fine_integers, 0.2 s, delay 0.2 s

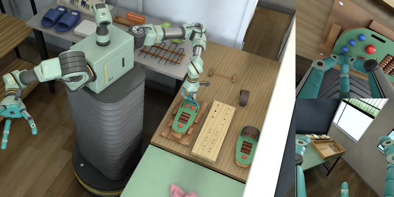R 208 -620 1342, 77 -63 -7, -64 -77 0, 142, tips 0 -82 147, 71 41 147, -71 41 147. L 381 299 893, -1 0 -100, 95 -32 -1, 0, tips 0 7 146, 7 -4 146, -6 -4 146. Base. Camera 964 -828 2268, -41 52 -75, 76 65 4
20828,-62014,134186,18957,-6846,17662,14210,0,-8181,14668,7069,4080,14674,-7069,4080,14674,38060,29924,89341,-25515,-18219,68,0,0,729,14618,715,-377,14615,-551,-380,14569,0,0,0

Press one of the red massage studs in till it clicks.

20620,-62234,134113,18939,-6866,17690,14210,0,-8180,14669,7068,4079,14675,-7068,4079,14675,39698,26010,88177,-25527,-18219,35,0,0,133,14321,-355,194,14064,388,184,14026,-8,1,0
